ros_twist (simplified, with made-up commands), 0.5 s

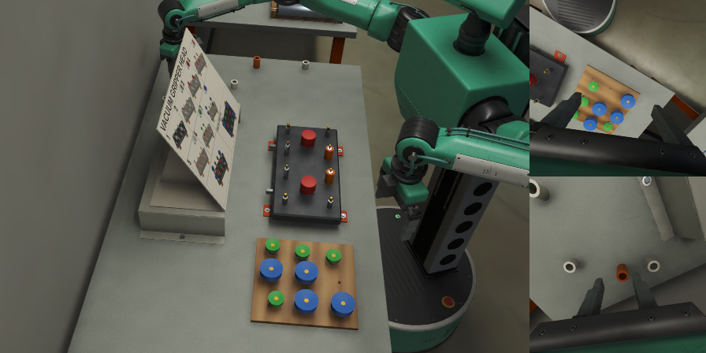R 743 -476 76, -1 0 -100, 62 78 -1, 44. L 425 381 264, 0 0 -100, 0 100 0, 110. Base. Camera 945 1016 1151, -23 -65 -72, -96 28 5

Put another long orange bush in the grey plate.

right_twist: {linear: {x: 0.017, y: -0.009, z: -0.018}, angular: {x: 0.00, y: 0.01, z: 0.03}}
right_gripper: {position: 0.044}
left_twist: {linear: {x: -0.001, y: 0.000, z: 0.000}, angular: {x: 0.00, y: 0.00, z: 0.00}}
left_gripper: {position: 0.110}
cmd_vel: {linear: {x: 0.000, y: 0.000}, angular: {z: 0.000}}
